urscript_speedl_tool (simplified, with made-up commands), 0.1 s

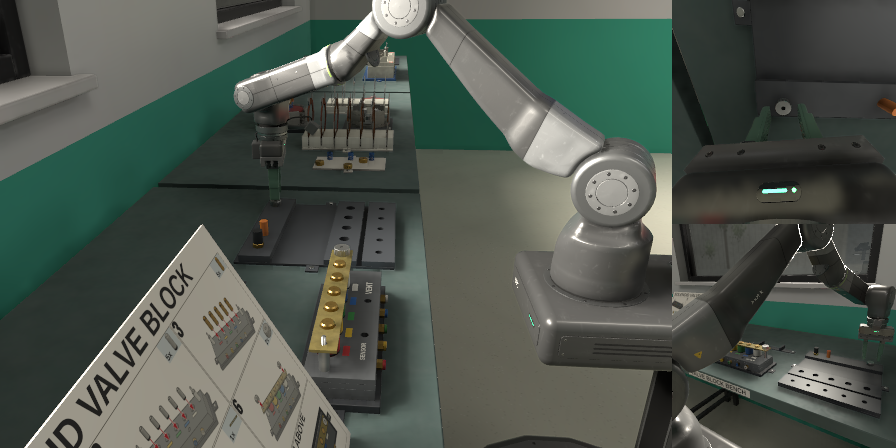R -139 441 1217, 0 100 0, 2 0 -100, 38. Base. Camera 1316, 0 40 92, 100 1 0

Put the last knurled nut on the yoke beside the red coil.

speedl(in_tool([-0.004, -0.004, 0.040, 0.00, 0.00, 0.00]), a=5)
rq_move(166)
set_base([0.000, 0.000, 0.00])
